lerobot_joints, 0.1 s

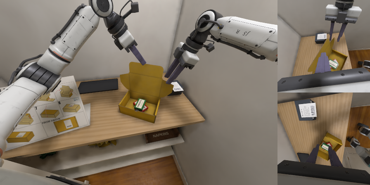R joints 105 14 -94 55 -67 82 -63, 603 -34 1099, 8 32 -94, -96 -21 -16, 40. L joints 85 31 -49 83 81 -91 -12, 600 107 1180, 38 -45 -81, -85 -52 -11, 0. Torso joints 396. Base. Head 14 41. Camera 152 20 1373, 73 18 -66, 24 -97 0
{"right_j1.pos": 104.9, "right_j2.pos": 14.0, "right_j3.pos": -94.1, "right_j4.pos": 54.7, "right_j5.pos": -67.0, "right_j6.pos": 82.0, "right_j7.pos": -62.7, "right_grip.pos": 31, "left_j1.pos": 84.9, "left_j2.pos": 30.8, "left_j3.pos": -48.9, "left_j4.pos": 83.5, "left_j5.pos": 80.7, "left_j6.pos": -91.1, "left_j7.pos": -12.5, "left_grip.pos": 0, "t1.pos": 395.7, "forward.pos": 0.0, "left.pos": 0.0, "turn_left.pos": 0.0, "pan.pos": 13.7, "tilt.pos": 41.2}

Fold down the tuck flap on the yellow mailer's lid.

{"right_j1.pos": 103.7, "right_j2.pos": 14.7, "right_j3.pos": -92.7, "right_j4.pos": 52.1, "right_j5.pos": -64.7, "right_j6.pos": 81.6, "right_j7.pos": -59.3, "right_grip.pos": 31, "left_j1.pos": 86.9, "left_j2.pos": 27.4, "left_j3.pos": -50.1, "left_j4.pos": 77.6, "left_j5.pos": 80.7, "left_j6.pos": -91.2, "left_j7.pos": -23.1, "left_grip.pos": 0, "t1.pos": 395.7, "forward.pos": 0.1, "left.pos": 0.0, "turn_left.pos": 0.0, "pan.pos": 13.6, "tilt.pos": 41.2}
